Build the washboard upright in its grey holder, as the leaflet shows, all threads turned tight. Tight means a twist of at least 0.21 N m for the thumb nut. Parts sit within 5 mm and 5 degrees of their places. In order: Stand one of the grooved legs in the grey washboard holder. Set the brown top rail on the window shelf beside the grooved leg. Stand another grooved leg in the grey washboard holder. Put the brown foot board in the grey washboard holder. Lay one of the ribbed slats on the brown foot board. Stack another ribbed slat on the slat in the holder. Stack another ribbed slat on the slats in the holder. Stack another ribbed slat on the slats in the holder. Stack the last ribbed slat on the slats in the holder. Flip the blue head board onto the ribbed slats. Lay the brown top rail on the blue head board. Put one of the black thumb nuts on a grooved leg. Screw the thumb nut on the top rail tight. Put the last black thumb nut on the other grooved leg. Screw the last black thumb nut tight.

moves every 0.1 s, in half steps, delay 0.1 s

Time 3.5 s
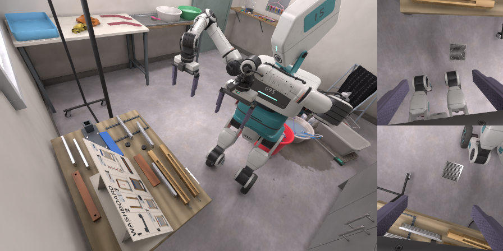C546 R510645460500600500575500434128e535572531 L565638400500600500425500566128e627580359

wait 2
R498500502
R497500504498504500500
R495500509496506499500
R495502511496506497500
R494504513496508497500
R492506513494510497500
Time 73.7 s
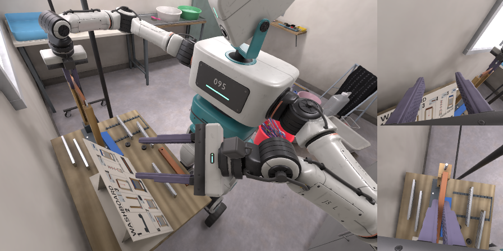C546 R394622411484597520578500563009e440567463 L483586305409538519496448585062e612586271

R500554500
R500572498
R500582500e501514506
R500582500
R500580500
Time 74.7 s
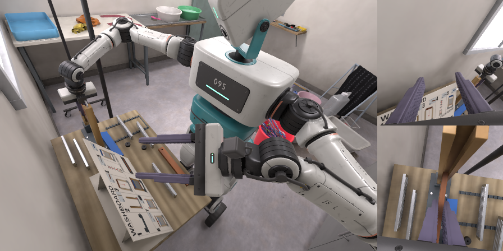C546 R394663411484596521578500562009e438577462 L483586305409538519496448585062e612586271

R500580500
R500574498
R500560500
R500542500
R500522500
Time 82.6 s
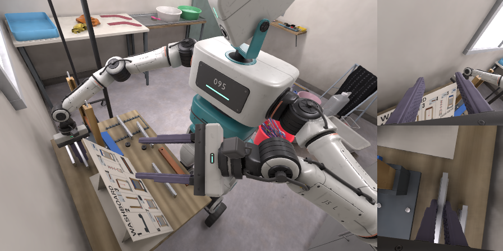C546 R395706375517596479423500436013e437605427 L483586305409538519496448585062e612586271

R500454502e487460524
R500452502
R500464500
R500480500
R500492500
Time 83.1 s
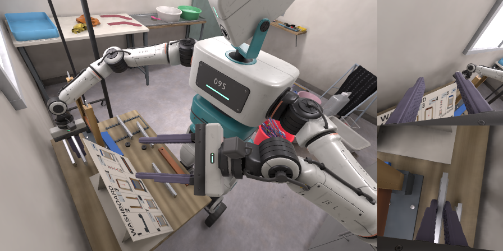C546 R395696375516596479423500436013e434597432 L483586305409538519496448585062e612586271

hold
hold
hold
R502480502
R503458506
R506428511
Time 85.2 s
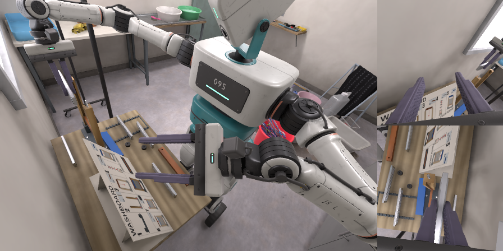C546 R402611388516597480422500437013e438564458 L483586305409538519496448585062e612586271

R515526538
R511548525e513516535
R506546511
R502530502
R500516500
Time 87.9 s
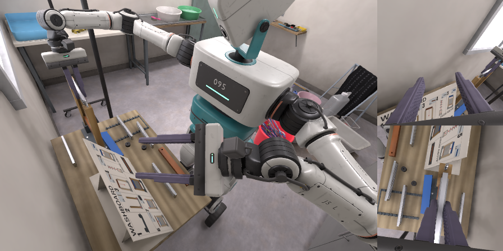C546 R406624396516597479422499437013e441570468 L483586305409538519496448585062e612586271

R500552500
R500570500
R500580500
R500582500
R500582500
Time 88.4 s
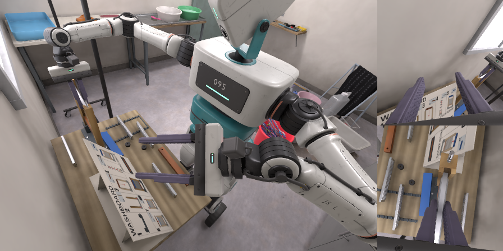C546 R406639396516597480422499437013e441574469 L483586305409538519496448585062e612586271

R498580500e495508491
R498580500
R498580500
R500580502
R498574500
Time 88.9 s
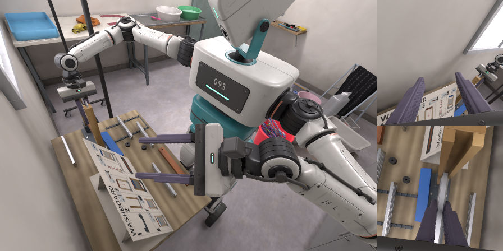C546 R406662396516597480422500437013e440578467 L483586305409538519496448585062e612586271

R500558500
R500538500
R500520500
R500510500
hold
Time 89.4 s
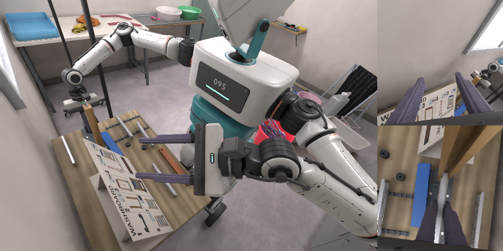C546 R406675396516597479422499437013e439582464 L483586305409538519496448585062e612586271

R500504500
hold
hold
R500500500500500500500
hold
hold
hold
R500500500500500500515
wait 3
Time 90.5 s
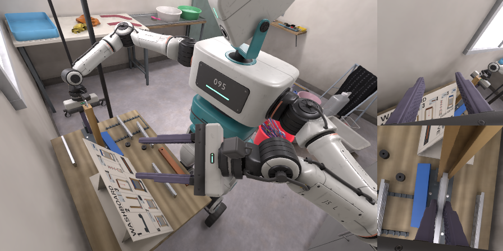C546 R406675396516596479422499437026e439582464 L483586305409538519496448585062e612586271

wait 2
R500496500
R500486500502500500500
R500468500
R500438500
R500414500
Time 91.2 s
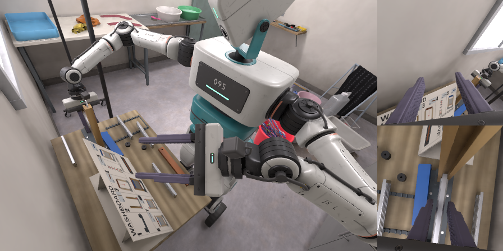C546 R406672396516597480422500437028e439581465 L483586305409538519496448585062e612586271

R500400500
R500408500500494500510
R498434498502478500500
R494466497502462500500
R489496495504448501500e482490458
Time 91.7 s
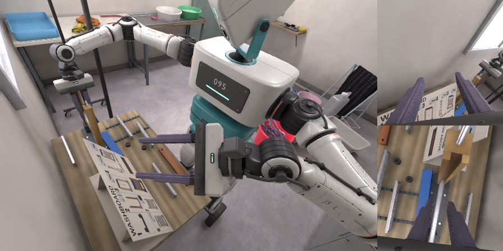C546 R405649396517597481427499432032e440576468 L483586305409538519497448585062e612586271

R487516496504438503500e482490452
R485522496504434503500
R485522496504436501500
R485522496502436502500
R483522496502434504500
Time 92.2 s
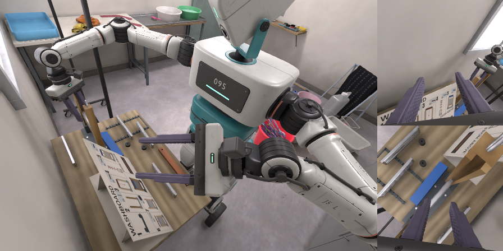C546 R402651395522597496474501403038e435575455 L483586305409538519496448585062e612586271

R483520496502434504500
R481520496502436504500e493500459
R481520496504436503500e495498460
R481520496504434503500e495504464
R479522497502434504500e496508472
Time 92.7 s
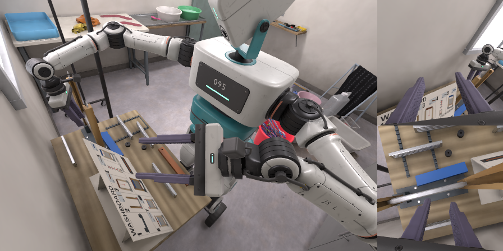C546 R397657394518598511535504406038e433577443 L483586305409538519496448585062e612586271

R478526499502436504500e499504480
R474528499502436504500
R472530500502436504500
R472532500502434504500
R470530502504434503500
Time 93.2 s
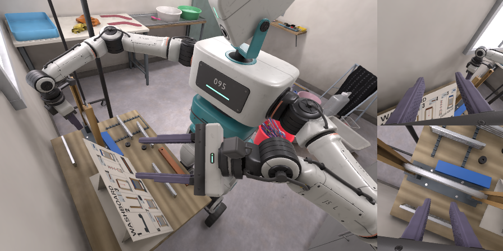C546 R391664393505598521582508444038e433579437 L483586305409538519496448585062e612586271

R472530500504436503500
R471530498502436504500
R471530498502434504500e501502506
R472530500502434504500
R471530498502436504500
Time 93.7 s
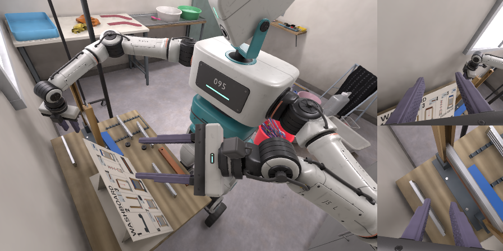C546 R383673393488597522599511502038e433582436 L483586305409538519496448585062e612586271

R469534498504438501500
R461540497502444502500
R455552496502454502500
R449566498500466502500
R453566498500478502500
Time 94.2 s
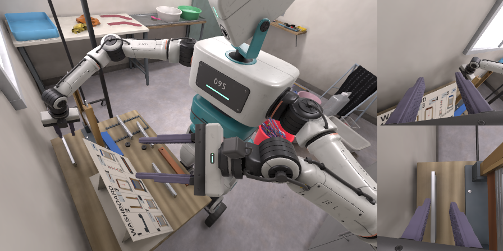C546 R373684393477596515584512554038e433587435 L483586305409538519496448585062e612586271

R470550500500490502500
R486530498500496502500
R496514499
hold
R500500500
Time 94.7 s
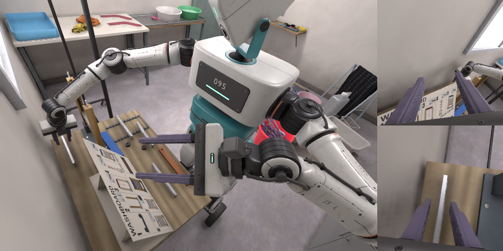C546 R366695393474596513577512563038e434596427 L483586305409538519496448585062e612586271

hold
hold
R500508500
R500516500
R500526502
R498532502
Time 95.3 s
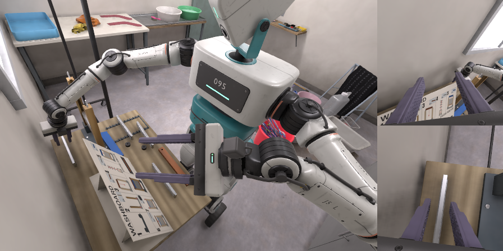C546 R366697393474596513577512563038e435598427 L483586305409538519496448585062e612586271

R496536502498500500500
R496534501
R496526502500500500500
R498516500
R498506500
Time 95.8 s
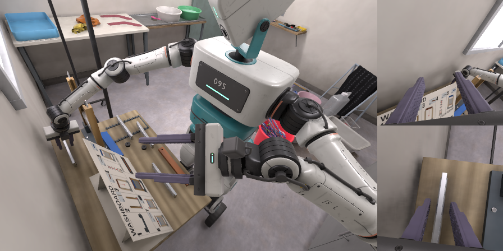C546 R366705393475596512577513562038e437605422 L483586305409538519496448585062e612586271

hold
hold
R500500500500500500462
hold
hold
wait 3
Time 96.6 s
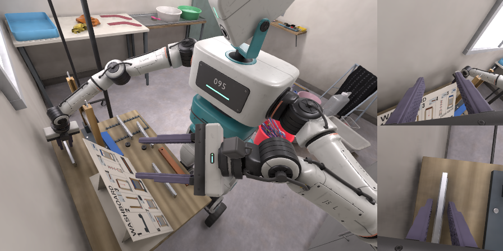C546 R365706393474596512577513562019e438605421 L483586305409538519496448585062e612586271

hold
hold
hold
R500490500
R500478500
R500462500e484462520
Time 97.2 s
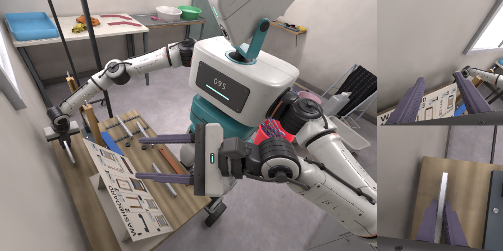C546 R365706393474596512577513562013e438605422 L483586305409538519496448585062e612586271

R500452500
R500458502
R502472500
R500486500
R500494500
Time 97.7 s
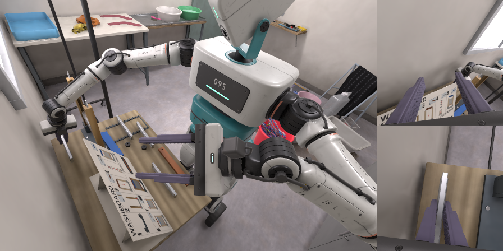C546 R365696393474596512577513562013e434596427 L483586305409538519496448585062e612586271

hold
hold
R504482503
R509460507
R516430516502500498500
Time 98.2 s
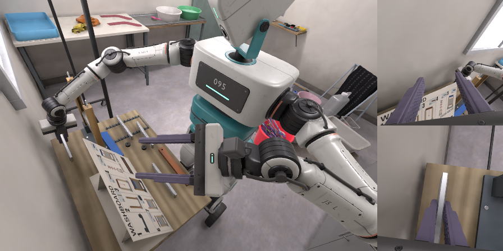C546 R366694393474596512577513562013e434595429 L483586305409538519496448585062e612586271

R525408521
R527396523e498438563 Le500498500
R527394523501500496500e503442556 Le500498500
R527394523e506452550
R527396523503502496500e510462545
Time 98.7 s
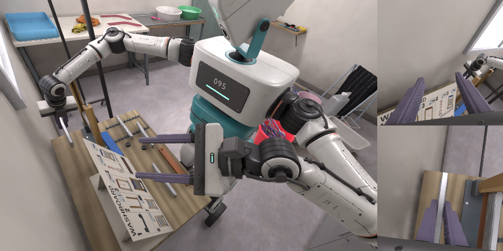C546 R372669399475596513577512563013e433580445 L483586305409538519497448585062e612586271

R527394525e511460541
R527394523
R527394523503500496500
R525394521
R522392515503500496500
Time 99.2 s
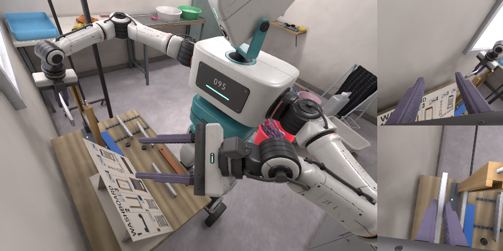C546 R379641405477596515577509563013e437570457 L483586305409538519497448585062e612586271

R520390514505500493500
R520390514507500493500e504460487
R522400513507500493500
R536434514
R546476514504502498500
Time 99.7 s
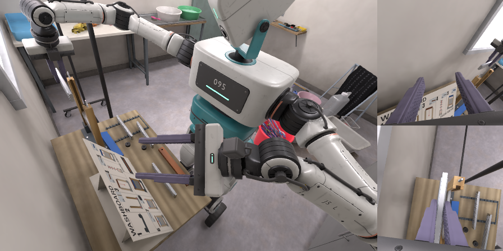C546 R385612409482597519578502563013e439561457 L483586305409538519496448585062e612586271

R540520513502502498500
R529546506
R514546502
R504530501
R500514500
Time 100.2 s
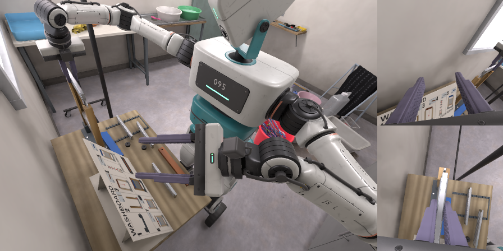C546 R394616411483596520578500562013e440564463 L483586305409538519496448585062e612586271

hold
hold
R498500502504498503500
R496500502509498507500
R498506502
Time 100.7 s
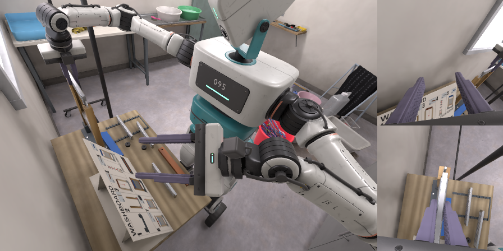C546 R393617412482596521578500563013e440565463 L483586305409538519496448585062e612586271

R500512500502500502500
R502512498
R503508496
R503506494498500496500
R501508496495500495500
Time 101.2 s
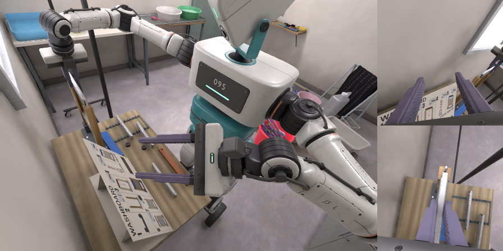C546 R394620411480595524578500563013e439565462 L483586305409538519496448585062e612586271

R500508500493500495500
R500510502494500497500
R500510502
R498508502
hold
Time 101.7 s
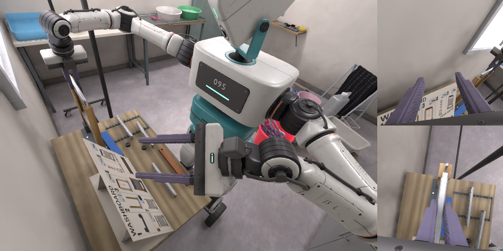C546 R394622411484597520578500563013e440567464 L483586305409538519496448585062e612586271

hold
R500500500
hold
R500502500
R500514500e500496500
R500530500
R502552500
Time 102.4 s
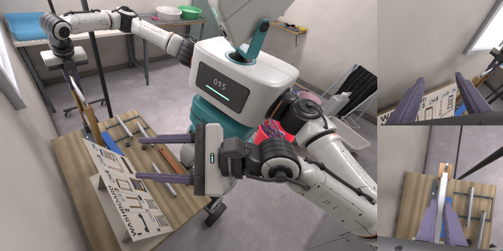C546 R393624411484597520578500563013e440567464 L483586305409538519496448585062e612586271

R502572500
R500580500
R500582500
R500582500
R500582500
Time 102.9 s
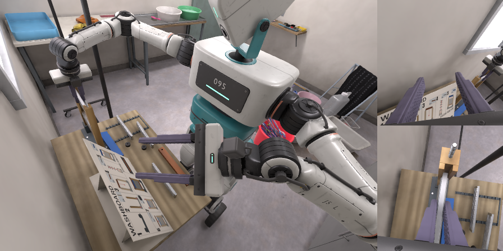C546 R394643411484597520578500563013e439572464 L483586305409538519496448585062e612586271

R500578500e494512489
R500574500
R500556498
R500540500
R500522500
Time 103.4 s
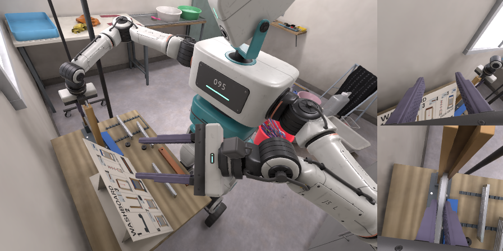C546 R394663411484597520578500563013e438576462 L483586305409538519496448585062e612586271

R500510500
R500506500
hold
hold
R498500500
hold
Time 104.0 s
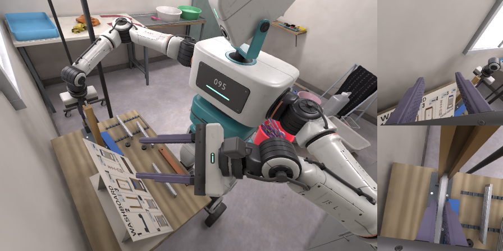C546 R393666411483597520578500563013e437577461 L483586305409538519497448585062e612586271

hold
R500502500
R500500500
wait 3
R500500500500500500515
hold
hold
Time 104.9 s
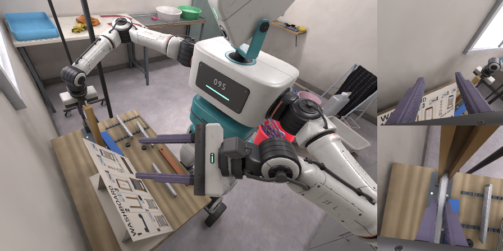C546 R393666411484597520578500563013e437577461 L483586305409538519496448585062e612586271

hold
hold
R500496500
R502490502
R502474502
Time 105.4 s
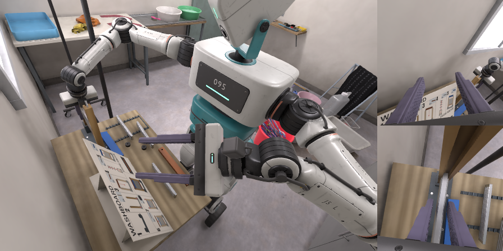C546 R393665411484597520578500563028e438577461 L483586305409538519496448585062e612586271

R500456500
R500440500
R500430500
R500438500
R500456500
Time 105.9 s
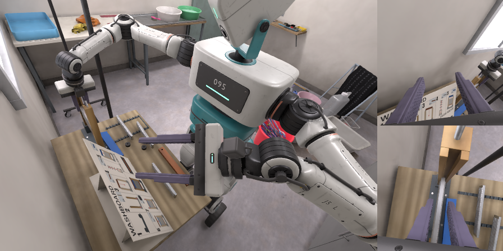C546 R394651411483597520578500563028e439574464 L483586305409538519496448585062e612586271

R500474500
hold
hold
hold
B495500500
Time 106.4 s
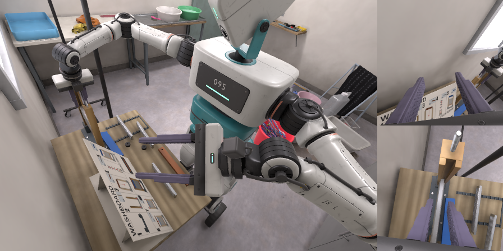C546 R394646411484597520578500563028e439573464 L483586305409538519496448585062e612586271

B484500500
B475500500
B476500500
B487500500
hold
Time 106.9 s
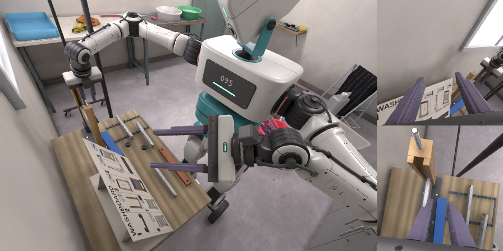C546 R401646418483597520578500563028e445573470 L491585312409537519497448585062e618586277

hold
hold
hold
hold
hold
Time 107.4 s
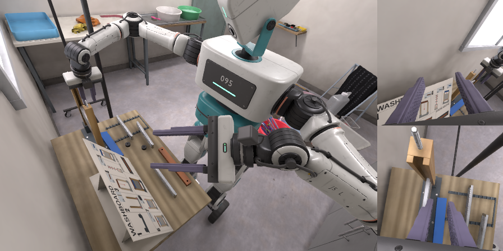C546 R400646418483597520578500563028e446573471 L490586311409538519496448585062e618586278

R507514507500500500510
R516530516
R528550527
R537568536
R541576539
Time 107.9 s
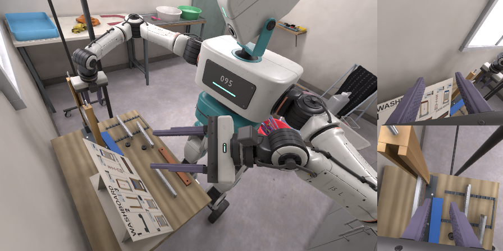C546 R405654422483597520578500563038e447575474 L490586311409538519496448585062e618586278

R542578541
R541578539
R543578539
R543578539
R542578541
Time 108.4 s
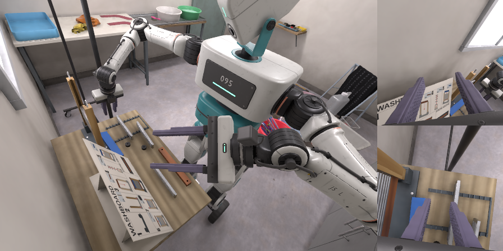C546 R416676433483596520578500563038e452581483 L490586311409538519496448585062e619586278

R537574538
R532568530
R520552518
R507534507
R502516502
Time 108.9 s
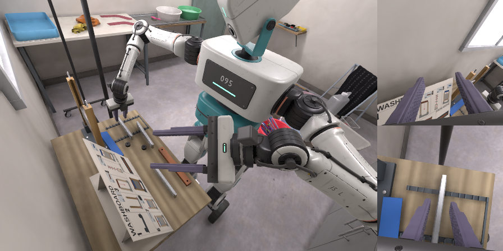C546 R424693440483597520578500563038e454584486 L490586311409538519496448585062e619586278

hold
hold
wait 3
R498498500
hold
hold
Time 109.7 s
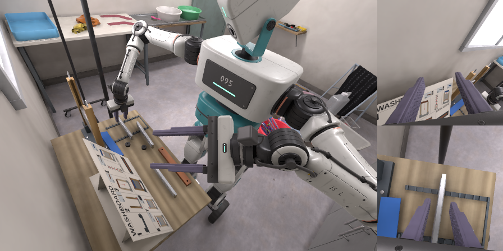C546 R424694441484597520578500563038e453584485 L490586311409538519496448585062e619586278

hold
R500510500500502500500
R500518500
R498528502
R496536502
